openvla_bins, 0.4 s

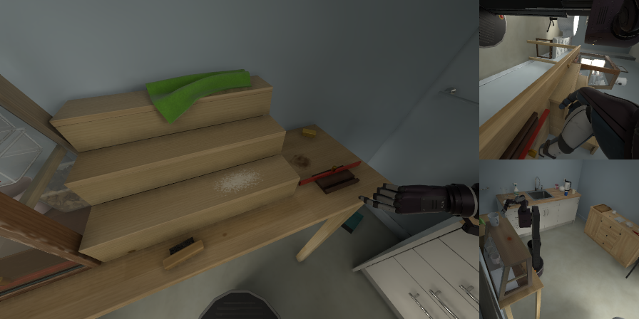R 357 91 422, -29 -13 95, -94 25 -25, 45, tips 13 0 105, 13 78 105, 5 37 63, -8 34 55, -18 32 50. Base. Head 0 45. Camera 1450, 0 -71 -71

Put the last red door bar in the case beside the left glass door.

123 115 150 128 128 128 71 128 135 128 128 120 128 128 128 127 128 128 128 129 128 127 128 128 128 128 128
